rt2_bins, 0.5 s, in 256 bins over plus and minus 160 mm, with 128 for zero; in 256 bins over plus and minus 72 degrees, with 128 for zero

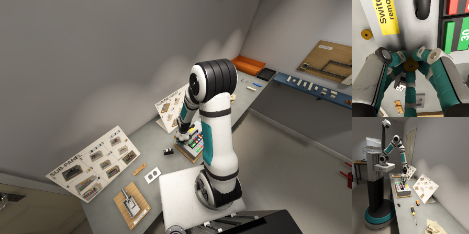R 419 22 116, 0 0 -100, -87 49 0, 23, tips 0 -18 147, 18 -6 148, 13 16 148, -11 16 148, -18 -6 148. Base. Camera 16 169 921, 62 -15 -77, -23 -97 0

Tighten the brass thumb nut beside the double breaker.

0 128 128 128 128 127 29 248 128 144 117 105 135 111 114 109 111 141 109 113 146 134 112 128 128 128
